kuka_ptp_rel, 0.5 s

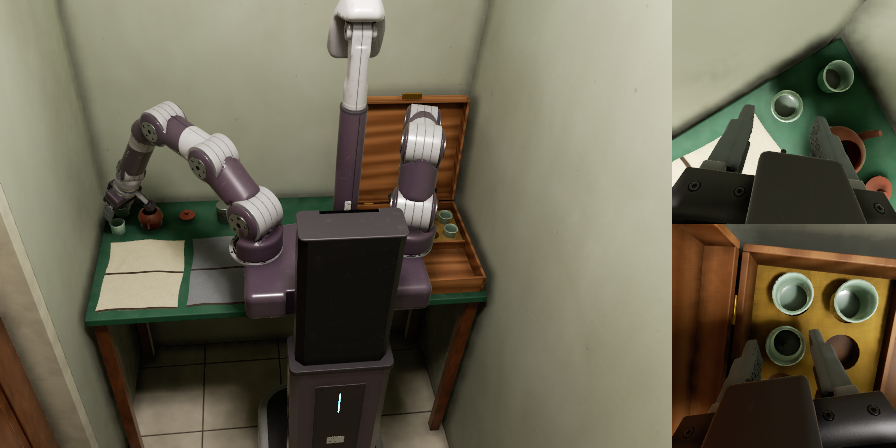R joints 15 17 75 65 -68 23 122, 425 -367 71, 14 -41 -90, -95 -31 -1, 51. L joints 47 51 18 81 -26 3 28, 439 595 105, 30 35 -89, 75 -66 -1, 60. Torso joints 742. Base. Camera -1055 196 1350, 74 -13 -66, -13 -99 6

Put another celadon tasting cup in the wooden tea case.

R: PTP_REL {A1 5.46, A2 -12.96, A3 -9.46, A4 22.90, A5 7.52, A6 -5.47, A7 -19.18}
L: PTP_REL {A1 -0.69, A2 1.15, A3 5.56, A4 -8.35, A5 -4.29, A6 1.68, A7 6.20}
